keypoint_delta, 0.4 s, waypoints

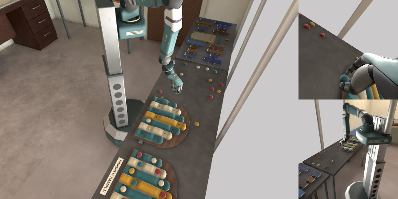R 201 908 905, 0 100 0, 70 0 -72, 12, tips 15 28 124, 15 67 126, 7 44 71. Base. Camera 997, 2 74 67, 100 -2 0

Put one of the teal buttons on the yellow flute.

R427505398511499493486499505t500503499i500497499m500500500
